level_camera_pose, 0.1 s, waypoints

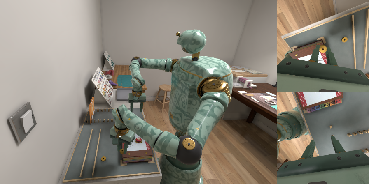R 12 515 812, 0 100 1, -99 0 -12, 54. L -53 558 509, 1 100 0, -91 1 42, 23. Base. Camera 1462, 2 42 91, 100 -5 0
R503629453500600501401500488054 L487639377501600500409501542023 B500500500

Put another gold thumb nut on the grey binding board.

R505631427499600500401499488054 L467650369500600499449501586000
